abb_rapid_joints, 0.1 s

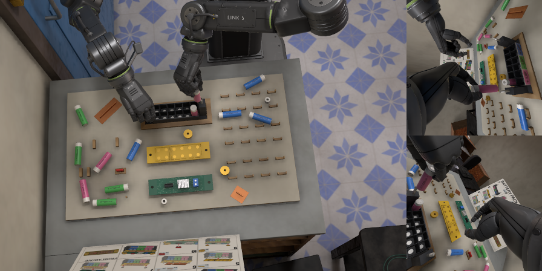R joints 10 48 0 121 59 -73 -11, 484 -278 177, 18 1 -98, 80 58 15, 11, tips 13 22 105, 12 56 105, 6 37 62, -8 34 56, -18 33 50. L joints 95 -7 -107 105 41 -80 62, 429 -151 176, 41 31 -85, -63 78 -2, 5, tips 12 -27 104, 13 -52 105, 5 -38 53, -8 -35 48, -18 -35 43. Torso joints 809. Base. Camera 960 -101 1364, -32 -3 -95, 7 100 -6
T_ROB_R: MoveAbsJ [9.5,47.6,0.1,121.4,58.8,-73.3,-10.8], vmax, fine, tool0;
T_ROB_R: g_MoveTo 11.3;
T_ROB_R: Set_thumb [13.0,22.4,104.8];
T_ROB_R: Set_index [12.4,55.7,105.3];
T_ROB_R: Set_middle [5.5,36.9,62.0];
T_ROB_R: Set_ring [-8.1,33.9,55.6];
T_ROB_R: Set_little [-18.1,32.8,50.2];
T_ROB_L: MoveAbsJ [94.7,-6.6,-107.4,104.6,41.4,-80.1,61.6], vmax, fine, tool0;
T_ROB_L: g_MoveTo 5.2;
T_ROB_L: Set_thumb [12.4,-27.2,104.3];
T_ROB_L: Set_index [12.8,-52.0,105.1];
T_ROB_L: Set_middle [5.5,-37.9,53.1];
T_ROB_L: Set_ring [-8.1,-35.3,47.6];
T_ROB_L: Set_little [-18.3,-35.0,43.1];
Set_torso [809.5];
Set_base [0.0,0.0,0.0];

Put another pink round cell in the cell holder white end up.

T_ROB_R: MoveAbsJ [9.4,47.5,0.0,121.4,58.7,-73.1,-10.9], vmax, fine, tool0;
T_ROB_R: g_MoveTo 11.4;
T_ROB_R: Set_thumb [13.1,22.0,104.8];
T_ROB_R: Set_index [12.1,55.5,105.2];
T_ROB_R: Set_middle [5.6,37.1,61.7];
T_ROB_R: Set_ring [-8.1,33.9,55.0];
T_ROB_R: Set_little [-17.8,32.8,49.7];
T_ROB_L: MoveAbsJ [91.9,-10.5,-111.1,104.1,35.8,-80.6,61.1], vmax, fine, tool0;
T_ROB_L: g_MoveTo 0.0;
T_ROB_L: Set_thumb [14.5,-45.8,97.6];
T_ROB_L: Set_index [15.7,-34.1,98.2];
T_ROB_L: Set_middle [5.4,-37.9,53.0];
T_ROB_L: Set_ring [-8.2,-35.4,47.4];
T_ROB_L: Set_little [-18.0,-35.0,43.0];
Set_torso [811.0];
Set_base [0.0,-0.1,0.0];
